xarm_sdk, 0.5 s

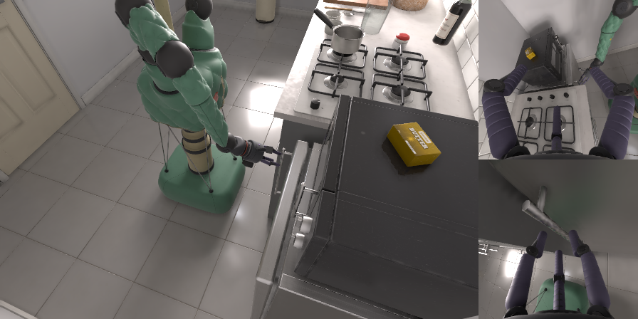R 515 -226 747, 72 39 -57, 47 -88 0, 42. L 469 71 1374, 21 -89 -41, -97 -23 0, 102. Camera 612 -913 1613, -22 58 -79, 94 34 -1
right.set_servo_cartesian([515.3, -226.0, 747.1, -179.7, -55.0, 27.9])
right.set_gripper_position(348)
left.set_servo_cartesian([468.8, 71.2, 1374.0, 179.5, -66.0, -76.2])
left.set_gripper_position(850)

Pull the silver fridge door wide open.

right.set_servo_cartesian([553.1, -205.2, 717.3, -180.5, -55.1, 28.6])
right.set_gripper_position(14)
left.set_servo_cartesian([469.3, 71.2, 1373.8, 179.6, -66.1, -76.3])
